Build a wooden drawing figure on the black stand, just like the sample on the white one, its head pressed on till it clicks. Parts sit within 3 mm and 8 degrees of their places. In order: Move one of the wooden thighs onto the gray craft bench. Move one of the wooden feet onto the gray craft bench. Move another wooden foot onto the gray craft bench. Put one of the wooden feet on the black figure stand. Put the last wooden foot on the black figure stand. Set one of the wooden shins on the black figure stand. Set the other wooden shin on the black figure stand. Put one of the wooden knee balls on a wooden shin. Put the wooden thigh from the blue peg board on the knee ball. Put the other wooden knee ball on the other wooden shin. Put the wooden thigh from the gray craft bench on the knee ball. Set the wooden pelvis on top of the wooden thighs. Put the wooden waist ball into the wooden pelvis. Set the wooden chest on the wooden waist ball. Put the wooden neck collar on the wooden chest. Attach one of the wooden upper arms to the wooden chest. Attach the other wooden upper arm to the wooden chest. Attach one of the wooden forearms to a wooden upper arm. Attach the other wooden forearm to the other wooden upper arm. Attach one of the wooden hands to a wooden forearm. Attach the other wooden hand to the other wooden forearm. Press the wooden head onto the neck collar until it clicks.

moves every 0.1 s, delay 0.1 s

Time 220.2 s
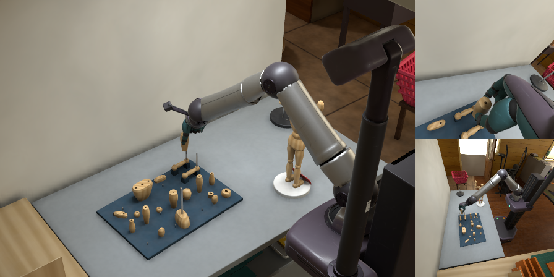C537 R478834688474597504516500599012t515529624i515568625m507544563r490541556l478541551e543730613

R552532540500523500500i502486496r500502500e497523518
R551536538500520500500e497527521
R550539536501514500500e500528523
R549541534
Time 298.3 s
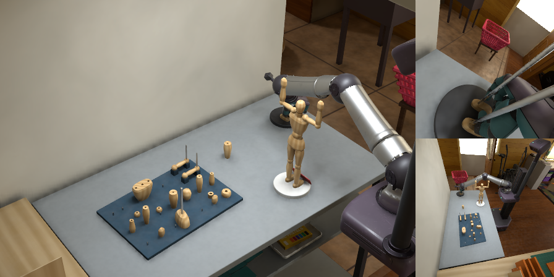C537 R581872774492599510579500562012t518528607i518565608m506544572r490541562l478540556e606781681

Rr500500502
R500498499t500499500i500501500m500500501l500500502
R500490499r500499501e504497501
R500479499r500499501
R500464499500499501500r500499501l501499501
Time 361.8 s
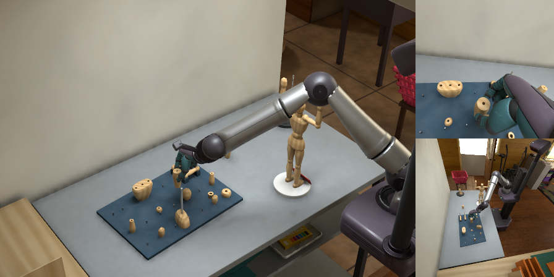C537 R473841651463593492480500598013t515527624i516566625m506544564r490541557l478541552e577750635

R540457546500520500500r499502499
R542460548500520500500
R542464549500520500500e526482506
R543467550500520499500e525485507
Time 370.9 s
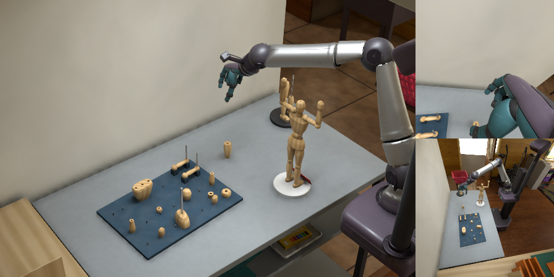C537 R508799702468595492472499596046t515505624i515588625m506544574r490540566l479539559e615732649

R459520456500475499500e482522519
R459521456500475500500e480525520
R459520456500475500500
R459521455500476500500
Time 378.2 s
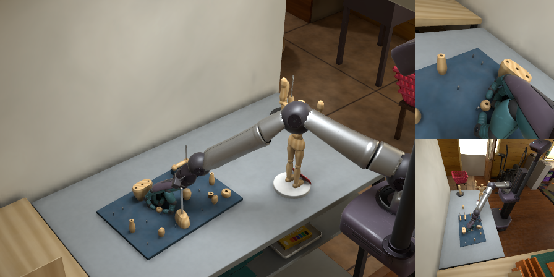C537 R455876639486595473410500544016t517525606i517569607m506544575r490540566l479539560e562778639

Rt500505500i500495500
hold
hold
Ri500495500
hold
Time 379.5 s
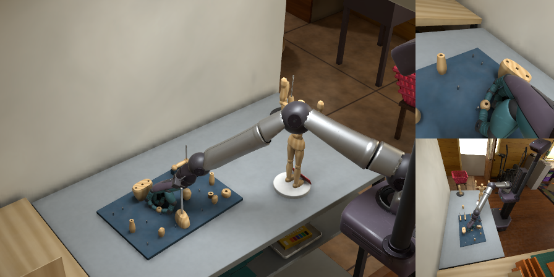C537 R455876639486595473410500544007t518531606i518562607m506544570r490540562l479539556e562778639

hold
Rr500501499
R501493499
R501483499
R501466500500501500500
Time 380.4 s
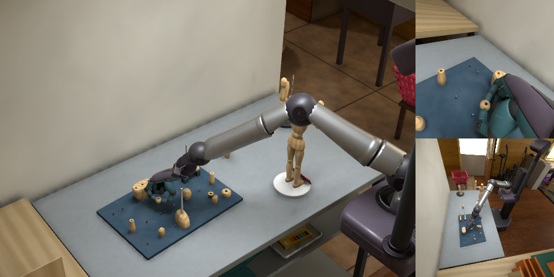C537 R455862639486595473411500546007t518531606i518562608m506544568r490541560l479540555e565769637

R516432516500506500500
R520434521500506500500
R524437525500506500500
R528441529500506499500
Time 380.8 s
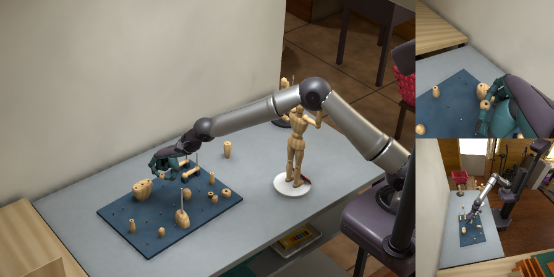C537 R460840644484595474415499552007t518531606i518562608m506544568r490541560l479540555e573754636

R532445534500506499500
R536450538500506500500
R539456542500506500500
R541461544500506500500e538478513
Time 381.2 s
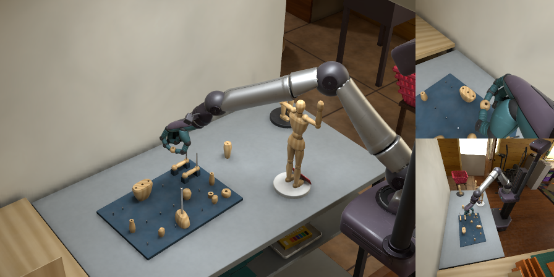C537 R469821655482595476419500558007t518531606i518562608m506544568r490541560l479540555e585742637

R543466547500506500500e537482514
R545472548500506500500e536485513
R546476550500506500500e535487512
R547480550500506499500e533489512
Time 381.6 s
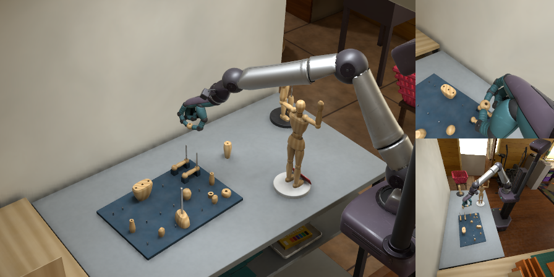C537 R483809670480595477423499564007t518531606i518562608m506544568r490541560l479540555e598735641

R547483552500507499500
R548487552500507500500
R548490553500506500500
R549494552500506500500
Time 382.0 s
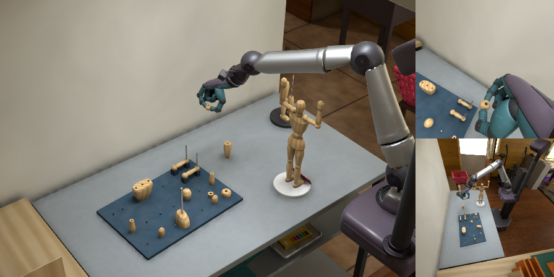C537 R498804687479595479428500569007t518531606i518562608m506544568r490541560l479540555e609732645

R549496553500506500500
R548498553500506500500
R548500553500506500500
R548503553500507500500
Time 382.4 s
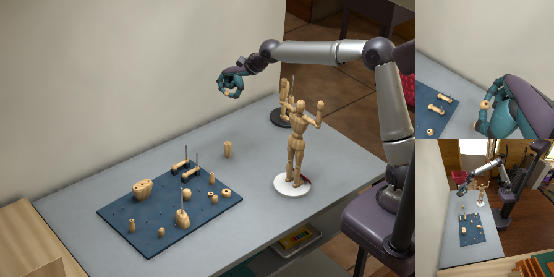C537 R514802704477595480433500574007t518531606i518562608m506544568r490541560l479540555e618731649

R549504553500507500500
R549506553500507500500
R548508552500506500500
R548510552500506500500
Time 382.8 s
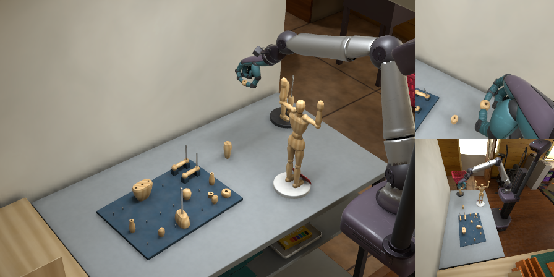C537 R530804722476595482439500579007t518531606i518562608m506544568r490541560l479540555e625733654

R547511552500506500500e520517523
R548512552500506500500
R547514551500506500500
R547516551501507500500
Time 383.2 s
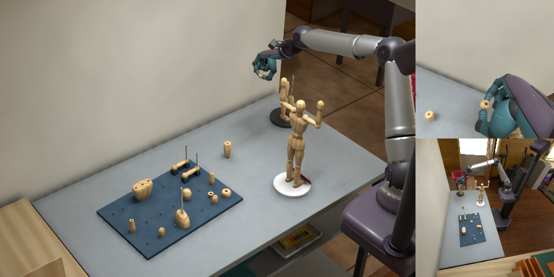C537 R545807740475595483445500583007t518531606i518562608m506544568r490541560l479540555e631738661

R546518551501507500500
R546519550501507500500
R546521550500506500500
R545523548500506500500
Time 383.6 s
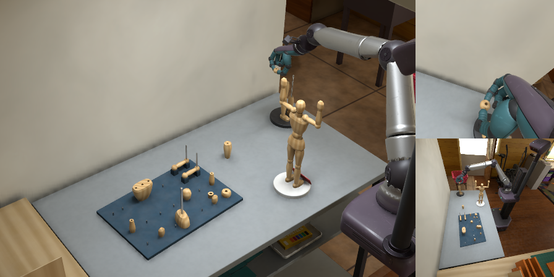C537 R561813757473595486451500587007t518531606i518562608m506544568r490541560l479540555e636745668

R542526546500505500500
R535527538
R525526526
R514520514501501500500
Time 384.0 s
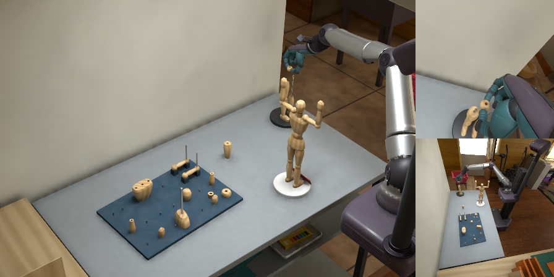C537 R575822773473595487456500590007t518531606i518562608m506544568r490541560l479540555e639756676

hold
R502504501
hold
hold
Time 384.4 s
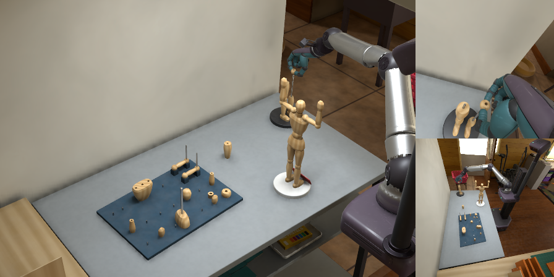C537 R578827777472595487457499590007t518531606i518562608m506544568r490541560l479540555e640760679

R500499499
hold
hold
hold
R499498498
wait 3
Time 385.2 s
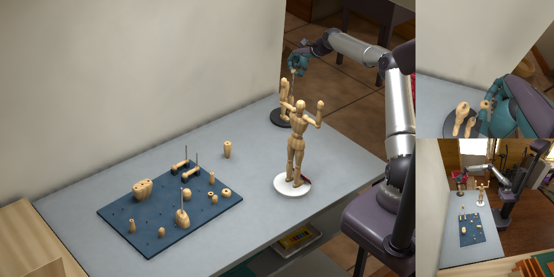C537 R578827776473595488457499590007t518531606i518562608m506544568r490541560l479540555e640760679

hold
R500500499499500500500
R501502499498500500500
R501504499
R501505499t499501499
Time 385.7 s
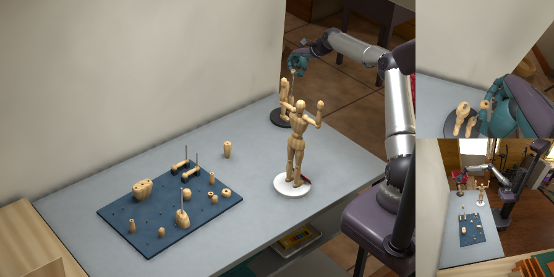C537 R578827776473595486457501590007t518531606i518562608m506544568r490541560l479540555e640761679

R501505499499500500500
R500505499
R500505499
R500505499
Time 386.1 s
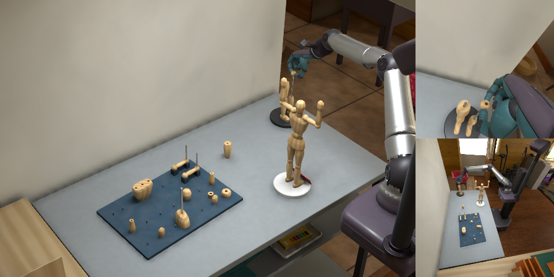C537 R578829776473595485457502590007t517531606i518562608m506544568r490541560l479540555e640762680

R500504499
hold
hold
hold
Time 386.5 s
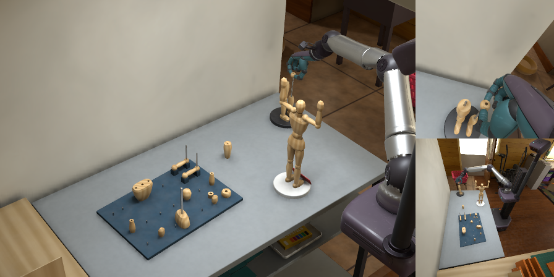C537 R578831776473595485457502590007t517531606i518562608m506544568r490541560l479540555e640763680

R500507499
R501515499
R501524499
R501528499
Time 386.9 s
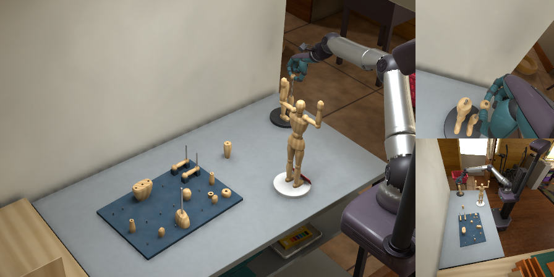C537 R578834776473595485457502590007t517531606i518562608m506544568r490541560l479540555e640763681

R500529499
R500529499
R500530499
R500530499
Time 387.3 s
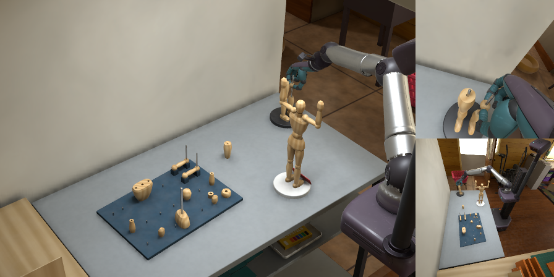C537 R578843776473595485457502590007t517531606i518562608m506544568r490541560l479540555e640768682

R500527499
R500523498
R500515498
hold
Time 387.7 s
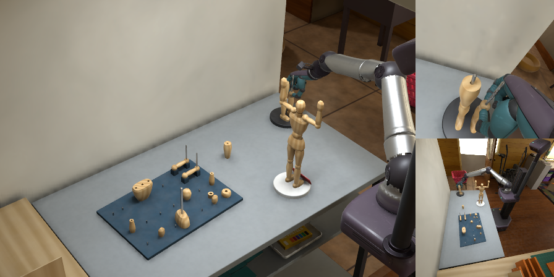C537 R578853776473595485457502590007t517531606i518562608m506544568r490541560l479540555e640772684

hold
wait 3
R501500500
hold
hold
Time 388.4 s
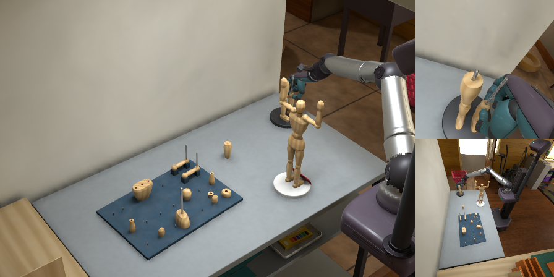C537 R578854776473595485457502590007t517531606i518562608m506544568r490541560l479540555e641773685

R500500499
hold
Ri501497498
Ri501496498
Ri500498499
Rt500500501i500500501
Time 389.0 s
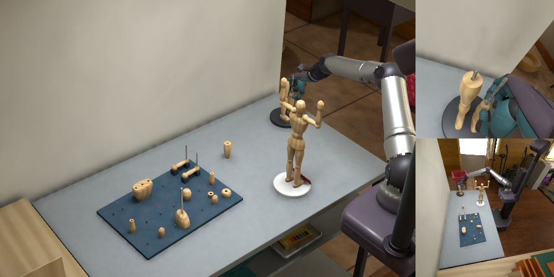C537 R578854776473595485457502590007t517531606i518562607m506544568r490541560l479540555e640773685

R500499499t500498500i500503500
Rt499495501i499504500
Rt499495500i499504500
Rt500497500i499504500m500500501r500500501l500500501
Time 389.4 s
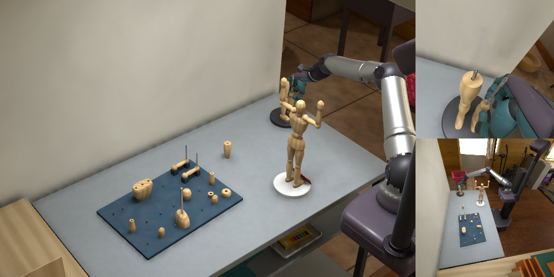C537 R578854776473595485457502590012t517528606i517566608m506544568r490541560l479540555e640773685

Ri500502500m500500504r500500502l500499502
Rm500500505r500499503l500499503
Rm500500504r500499503
R500498499m500500503l500500502
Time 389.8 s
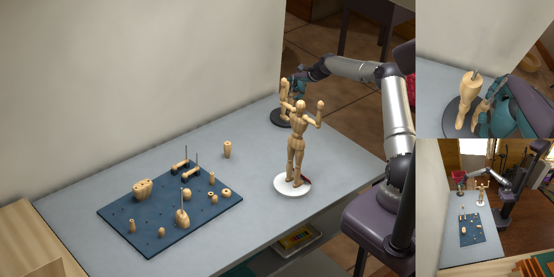C537 R578854776473595485457502590015t517526606i517568608m506543572r490540563l478539557e641773685

R502496499r500500502
R504492500l501500502
R506488501r500500502
R506485502
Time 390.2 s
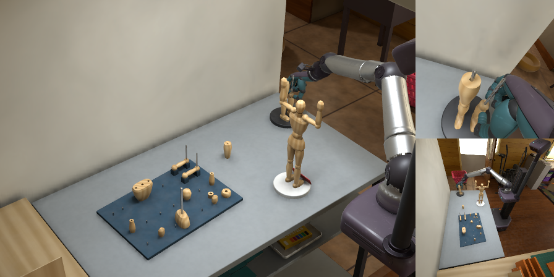C537 R579853777473595485457502590015t517526606i517568608m506543574r490540565l479539559e641773685

R505487502
hold
hold
R501498499
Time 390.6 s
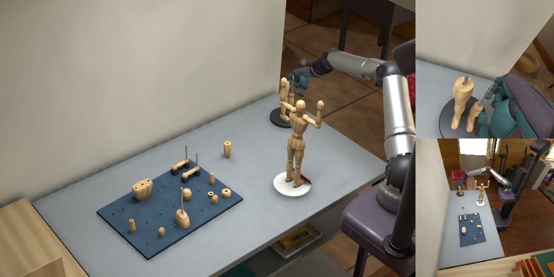C537 R581849777473595485457502590015t517526606i517568608m506543574r490540566l479539560e641771684

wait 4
Rt501498504i499504506
Rt501488514i498515515
Rt501477518i498528516
Rt500470512i499530508
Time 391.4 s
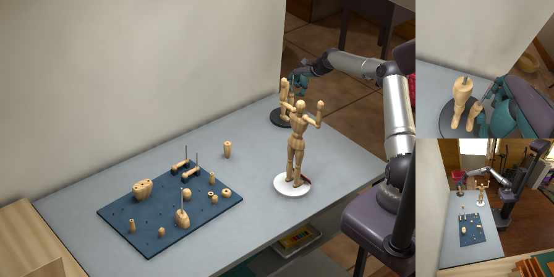C537 R581849777473595485457502590022t518522612i516575616m506543574r490540566l479539560e642771684

Rt497476503
Ri501508498
Rt498494498
hold
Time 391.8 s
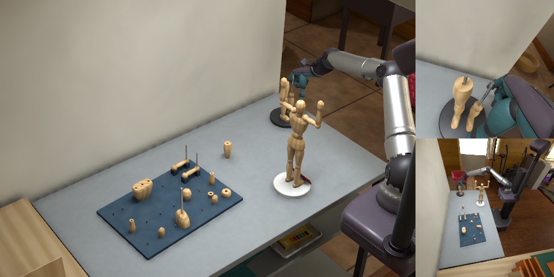C537 R581849777473595485457502590068t516491624i515604624m506543574r490540566l479539560e642771684

hold
hold
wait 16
R500489499t500513502i500493501
R499476498500499500500t500518502i500488501
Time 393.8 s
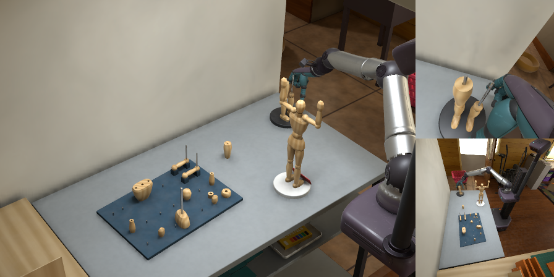C537 R581849777473595485457502590070t515488623i516603625m506543574r490540566l479539560e642771684

R497458496500496500500
R494445493500493500500t500511500i500495499e501484493
R487439487500490501500t499511500i499493499
R479440479500489501500t500512500i500491500
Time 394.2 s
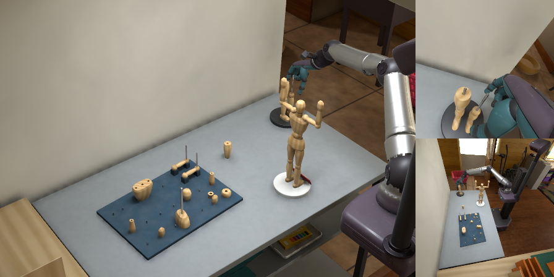C537 R580838777473595484454502589046t515506625i516590626m506543574r490540566l479539560e641767682

R469449469500488501500t500510500i500490500
R461461461499488501500t500502500i500489500
R455477455499488501500t500502500i500495500
R452489453499488502500t500502500i500496500
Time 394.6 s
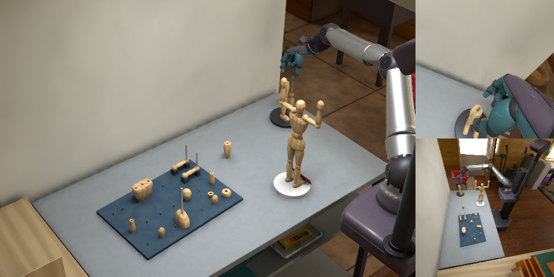C537 R571821768475595481443501582028t515518625i515578626m506543574r490540566l479539560e640759678

R451501452499488502500t500503499i500495499r500500499l500500499
R451509451499488502500t500500499i500498500r499500500l499500500
R451516452499488501500t500501500l499500500
R452521453499488501500l500500501
